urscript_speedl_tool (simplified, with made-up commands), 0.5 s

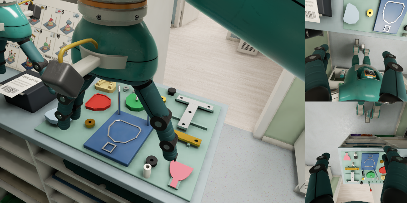R -30 204 203, 0 100 0, -94 0 35, 126, tips 0 -75 146, 12 74 147, -12 74 147. L -247 249 386, 0 100 0, 94 0 -35, 126, tips 0 75 145, 12 -74 147, -12 -74 147. Base. Camera 467, 5 60 80, 100 -8 0

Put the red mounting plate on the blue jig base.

right: speedl(in_tool([0.000, 0.000, 0.000, 0.00, 0.00, 0.00]), a=5)
right: rq_move(0)
right: set_thumb([0.000, 0.000, 0.000])
right: set_index([0.000, 0.000, 0.000])
right: set_middle([0.000, 0.000, 0.000])
left: speedl(in_tool([0.000, 0.000, 0.000, 0.00, 0.00, 0.00]), a=5)
left: rq_move(0)
left: set_thumb([0.000, 0.000, 0.000])
left: set_index([0.000, 0.000, 0.000])
left: set_middle([0.000, 0.000, 0.000])
set_base([0.241, -0.064, -0.109])
